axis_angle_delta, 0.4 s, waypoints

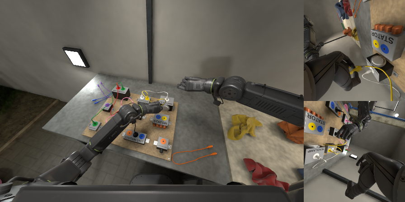R 532 -171 277, 87 14 -46, -16 99 0, 31, tips 13 9 91, 13 70 92, 5 36 62, -8 34 55, -18 32 50. L 503 -31 143, 87 -28 -41, 30 95 -1, 1, tips 15 -29 89, 16 -47 91, 6 -38 52, -8 -35 47, -18 -35 43. Base. Head 0 50. Camera 130 -1 620, 64 0 -77, 0 -100 0

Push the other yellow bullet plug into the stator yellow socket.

right position: -3.5 -8.2 -4.1; rotation: -0.07 0.95 -0.30 1.6; gripper: 3.2; thumb: 0.0 0.0 0.0; index: 0.0 0.0 0.0; middle: 0.0 0.0 -0.1; ring: 0.0 0.0 0.0; little: 0.0 0.0 0.0
left position: -2.2 -5.5 -4.4; rotation: 0.19 0.29 -0.94 3.1; gripper: 0.1; thumb: 0.1 -1.4 -0.8; index: 0.2 1.4 -0.8; middle: 0.0 0.0 0.0; ring: 0.0 0.1 0.1; little: 0.0 0.0 0.0
base: 0.0 0.0 0.0
head: -0.1 0.0
